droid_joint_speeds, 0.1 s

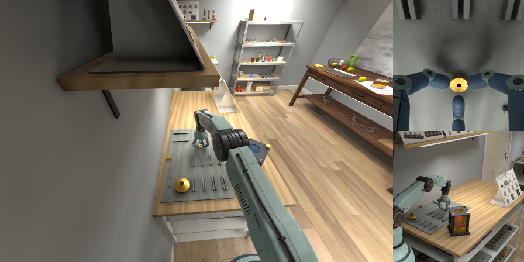R joints -10 68 41 -1 66 -49, 678 126 23, 0 0 -100, 51 86 0, 29, tips 0 -22 133, 19 11 133, -20 11 132. Torso joints 312. Base. Head -5 41. Camera 53 203 712, 75 -6 -66, -8 -100 0

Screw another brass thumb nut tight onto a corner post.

[0.00, 0.05, -0.02, 0.00, -0.03, 0.00, 0.86, 0.000, 0.010, 0.000, -0.011, -0.006, 0.000, 0.009, -0.005, 0.000, 0.000, 0.000, 0.000, 0.00, 0.00, 0.00]
